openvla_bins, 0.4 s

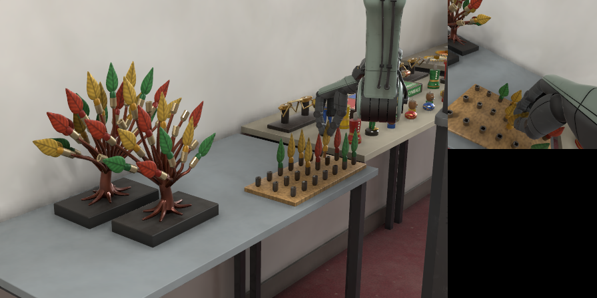R 285 -55 2059, -14 97 20, -73 -24 64, 0, tips 20 45 148, 31 64 150, 8 65 149, -14 50 69. Camera 780, -1 -94 -33

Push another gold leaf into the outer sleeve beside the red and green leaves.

69 116 98 91 114 165 0 128 128 128 128 128 128 128 128 128 128 129 127
